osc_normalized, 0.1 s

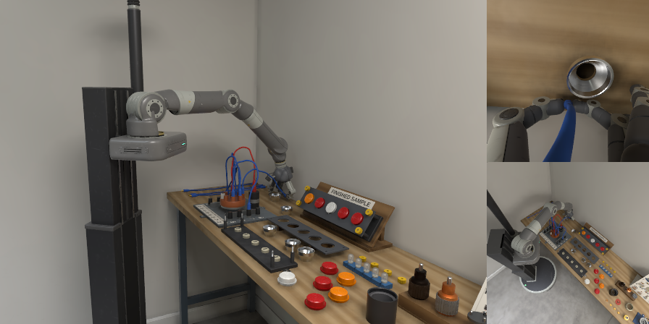R 527 610 7, 17 14 -97, -65 76 0, 8, tips 0 -17 155, 30 114 166, 0 15 160, -30 114 166. Base. Camera 750 -1318 558, -23 96 -18, 97 23 1

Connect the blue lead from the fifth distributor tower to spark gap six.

[-0.005, -0.015, 0.057, 0.000, 0.000, -0.005, 1.00, 0.000, 0.000, 0.000, 0.000, -0.016, 0.008, 0.000, 0.000, 0.000, 0.000, -0.015, 0.008, 0.000, 0.000, 0.000]
